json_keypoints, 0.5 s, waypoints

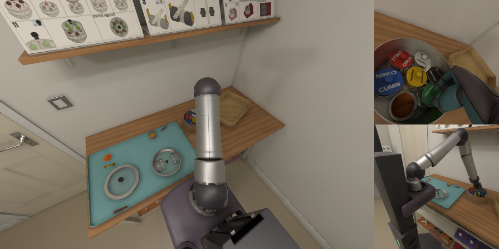R 555 -321 919, 0 0 -100, 74 -68 0, 4, tips 14 34 124, 16 60 125, 7 45 63, -10 43 56, -22 41 51. Base. Camera 11 115 1706, 56 -31 -77, -48 -88 0
{"arm": {"points": [555.1, -321.5, 1039.1, 546.3, -313.1, 919.2, 563.6, -329.0, 919.1], "thumb": [14.5, 34.0, 124.2], "index": [15.6, 59.9, 125.2], "middle": [6.8, 45.1, 63.3], "ring": [-9.9, 42.9, 56.4], "little": [-22.1, 41.5, 51.3]}, "base": [0.0, 0.0, 0.000]}

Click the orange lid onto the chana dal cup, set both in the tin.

{"arm": {"points": [555.1, -321.5, 1041.7, 542.5, -309.6, 921.7, 567.6, -332.7, 921.7], "thumb": [15.4, 26.7, 124.2], "index": [14.6, 66.8, 125.2], "middle": [5.8, 43.6, 71.8], "ring": [-9.9, 40.7, 62.7], "little": [-21.1, 39.5, 56.3]}}
